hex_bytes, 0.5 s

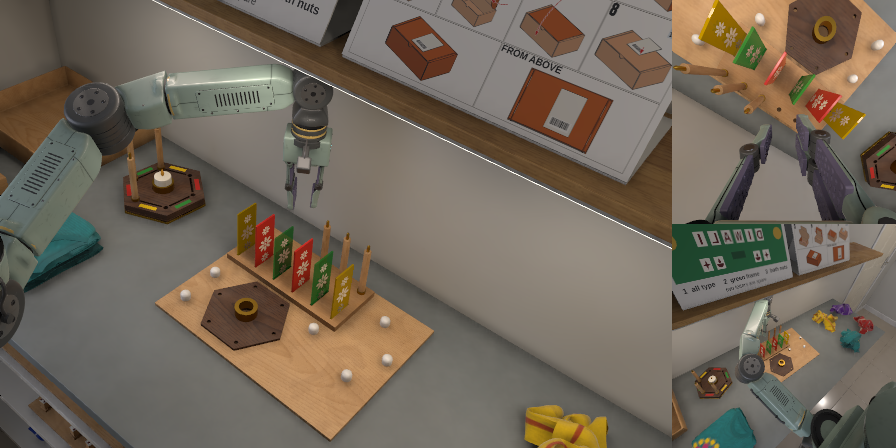R 14 837 1034, 0 100 -1, -100 0 7, 29. Base. Camera 1025, 6 66 75, 100 -9 0

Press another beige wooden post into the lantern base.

8BA5BF885800800800C1D800800800
